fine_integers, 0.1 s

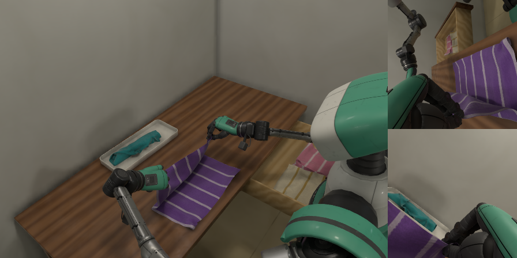R 588 -190 919, 61 8 -79, 79 6 61, 0, tips 16 41 125, 24 48 125, 6 45 124, -10 43 56, -22 41 51. L 597 124 928, 46 -48 -75, 73 69 1, 0, tips 16 -43 124, 24 -48 125, 6 -44 124, -10 -43 56, -22 -42 51. Base. Camera 80 603 1708, 47 -63 -62, -82 -57 -4
58837,-19048,91897,17796,19399,6898,0,1563,4120,12473,2372,4837,12512,582,4510,12373,-982,4263,5564,-2190,4144,5066,59678,12375,92837,9754,22491,-3603,0,1587,-4277,12413,2366,-4831,12502,570,-4449,12447,-975,-4268,5606,-2200,-4157,5071,0,0,0

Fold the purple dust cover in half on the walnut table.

57207,-19007,90558,17778,19380,6866,0,1906,7196,10965,1913,3407,11869,452,3371,11727,-999,4215,5609,-2120,4063,5134,58000,12398,91585,10421,22350,-3728,0,1862,-7085,11019,1879,-3358,11784,422,-3258,11681,-990,-4211,5643,-2140,-4100,5119,-14,1,0
